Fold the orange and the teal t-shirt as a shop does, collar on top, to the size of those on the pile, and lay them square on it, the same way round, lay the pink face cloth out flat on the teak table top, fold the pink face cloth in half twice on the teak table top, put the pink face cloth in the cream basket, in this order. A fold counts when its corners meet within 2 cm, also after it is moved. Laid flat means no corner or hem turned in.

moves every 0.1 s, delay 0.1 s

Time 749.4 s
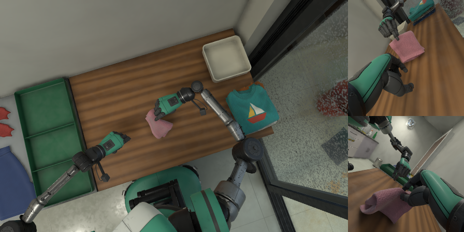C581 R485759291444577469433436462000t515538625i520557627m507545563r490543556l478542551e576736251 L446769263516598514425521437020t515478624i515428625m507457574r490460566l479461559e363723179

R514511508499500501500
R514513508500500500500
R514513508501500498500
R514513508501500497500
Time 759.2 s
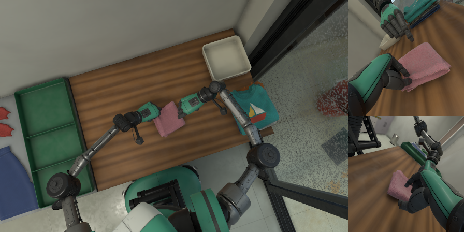C581 R516772296475596486416472454025t515519624i515575625m506544574r490541566l478539560e588727246 L482783297518598511416521449000t515463625i516446626m507457574r490460566l479461559e397736218

L500498500t502482494i503518493m500500497
L500496501m500500497r500500497l501499497
L499493501m500500497r500500497l501500497
L499492501m500500497l500500498
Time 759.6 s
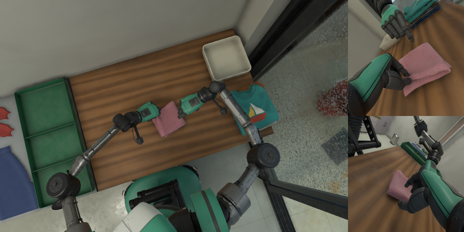C581 R516773296475596486416472454025t515519624i515575625m506544574r490541566l478539560e588727246 L482782297518598511416521449000t515462625i516447626m507456570r490460562l479461556e397736218

L498491500m500500497r500500497l500500498e497493501
L498492500m500500497l500500498
L497492500m500500497r500499497l500499498
L497494500m500500497
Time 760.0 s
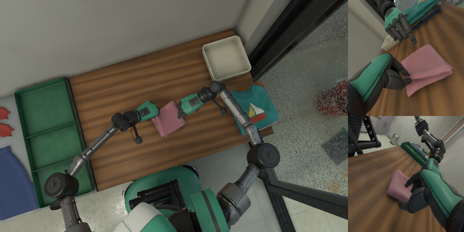C581 R516772296475596486416472454025t515519624i515575625m506544574r490541566l478539560e588727246 L481779297518598511416521449000t515462625i516447626m507456566r490460559l479461553e396733219

L496495501l500499499
L496497501m500499498r499499499l500499499
hold
L499499500m500499499r500499499l500499499
